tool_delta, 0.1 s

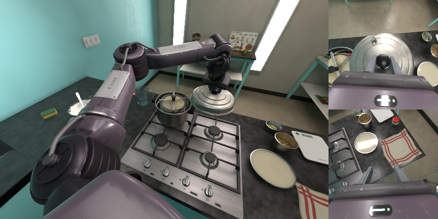R 482 403 -13, 41 82 41, 70 0 -71, 62. L 273 364 563, 32 82 47, 83 0 -56, 38. Base. Head 46 42. Camera 1566, 0 67 74, 100 0 0

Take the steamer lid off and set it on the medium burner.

R500501500500500500500 L504548510500500500490 B500500500
